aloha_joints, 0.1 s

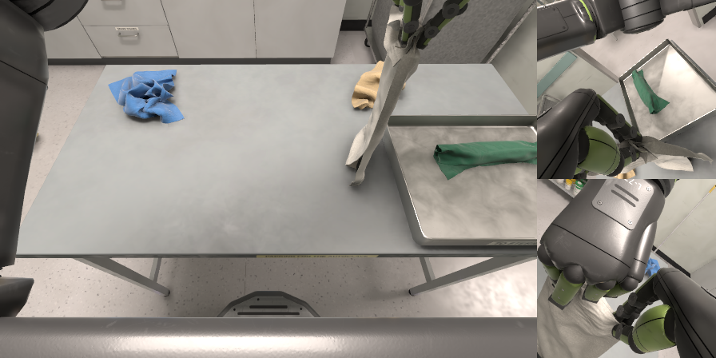R joints 100 37 -63 64 120 -103 -48, 504 -196 1148, -6 4 -100, -1 100 4, 0, tips 16 34 125, 25 48 125, 7 49 126, -10 43 56, -22 42 51. L joints 114 -2 -82 71 113 -65 -11, 419 -194 1145, 7 -2 -100, -7 100 -3, 0, tips 14 -34 125, 25 -47 125, 7 -49 126, -10 -43 56, -22 -41 51. Torso joints 372. Base. Head 0 58. Camera 92 -3 1326, 53 0 -85, 0 -100 0
[1.986, -0.029, -1.425, 1.237, 1.981, -1.141, -0.189, 0.00, 0.014, -0.034, 0.125, 0.025, -0.047, 0.125, 0.007, -0.049, 0.126, -0.010, -0.043, 0.056, -0.022, -0.041, 0.051, 1.744, 0.648, -1.107, 1.113, 2.088, -1.797, -0.844, 0.00, 0.016, 0.034, 0.125, 0.025, 0.048, 0.125, 0.007, 0.049, 0.126, -0.010, 0.043, 0.056, -0.022, 0.042, 0.051, 0.372, 0.000, 0.000, 0.000, 0.000, 1.012]

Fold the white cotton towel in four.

[1.975, 0.061, -1.448, 1.350, 1.984, -1.112, -0.175, 0.00, 0.018, -0.066, 0.111, 0.019, -0.034, 0.119, 0.004, -0.035, 0.117, -0.010, -0.043, 0.056, -0.021, -0.041, 0.051, 1.720, 0.624, -1.110, 1.162, 2.078, -1.742, -0.803, 0.00, 0.018, 0.066, 0.111, 0.019, 0.034, 0.119, 0.004, 0.035, 0.117, -0.011, 0.044, 0.055, -0.021, 0.041, 0.051, 0.373, 0.000, 0.000, 0.000, 0.000, 1.012]
